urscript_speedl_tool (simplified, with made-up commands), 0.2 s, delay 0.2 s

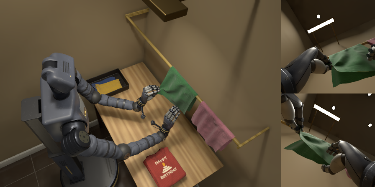R 271 1100 694, 65 -44 61, -36 -89 -26, 48, tips 15 16 124, 21 78 125, 4 78 126, -12 78 122, -28 80 110. L 161 1061 804, 88 -43 21, 41 90 13, 0, tips 14 -38 125, 20 -51 126, 4 -47 125, -12 -47 122, -28 -49 110. Base. Camera 2248, 3 81 59, 100 -4 0

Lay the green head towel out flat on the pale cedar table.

right: speedl(in_tool([0.002, 0.014, 0.015, 0.00, 0.00, 0.00]), a=5)
right: rq_move(129)
right: set_thumb([0.000, 0.000, 0.000])
right: set_index([0.000, 0.000, 0.000])
right: set_middle([0.000, 0.000, 0.000])
right: set_ring([0.000, 0.000, 0.000])
right: set_little([0.000, 0.000, 0.000])
left: speedl(in_tool([0.000, 0.000, 0.000, 0.00, 0.00, 0.00]), a=5)
left: rq_move(255)
left: set_thumb([0.000, 0.000, 0.000])
left: set_index([0.000, 0.000, 0.000])
left: set_middle([0.000, 0.000, 0.000])
left: set_ring([0.000, 0.000, 0.000])
left: set_little([0.000, 0.000, 0.000])
set_base([0.000, 0.000, 0.00])
